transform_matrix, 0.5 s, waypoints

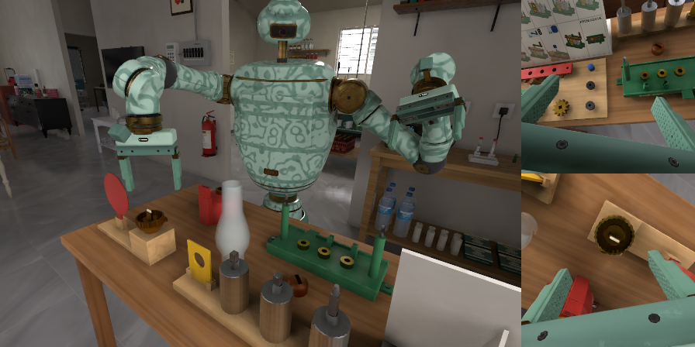R 625 -94 968, -1 1 -100, 50 -87 -1, 91. L 384 426 1084, 76 -5 -64, -36 -86 -36, 110. Base. Camera 1016 337 1196, -86 -38 -35, -41 91 2
right matrix: 0.866 0.500 -0.010 0.625 0.500 -0.866 0.011 -0.094 -0.003 -0.014 -1.000 0.968; gripper: 0.091
left matrix: 0.537 -0.359 0.763 0.384 -0.507 -0.861 -0.049 0.426 0.675 -0.361 -0.644 1.084; gripper: 0.110
base: 0.000 0.000 0.000

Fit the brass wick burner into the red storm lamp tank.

right matrix: 0.890 0.456 -0.005 0.646 0.456 -0.890 0.014 -0.097 0.002 -0.015 -1.000 0.899; gripper: 0.076
left matrix: 0.536 -0.359 0.765 0.383 -0.507 -0.861 -0.049 0.425 0.675 -0.362 -0.643 1.084
base: 0.000 0.000 0.001
